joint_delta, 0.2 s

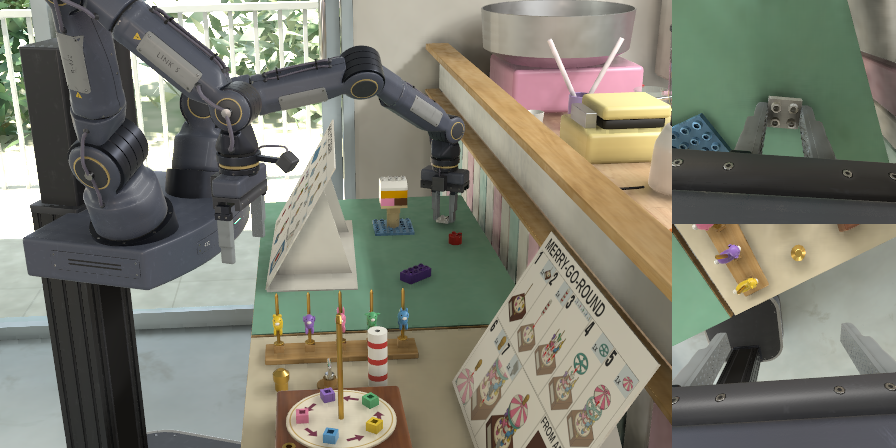R joints 2 9 -6 120 -25 51 7, 353 -285 242, 0 0 -100, 0 -100 0, 110. L joints 14 73 -59 57 47 58 23, 523 527 23, 0 0 -100, 98 -18 0, 31. Torso joints 579. Base. Camera 911 -1476 747, -30 89 -34, 95 31 -2

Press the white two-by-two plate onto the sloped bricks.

R500499500501500500500500 L457428497578464504413470
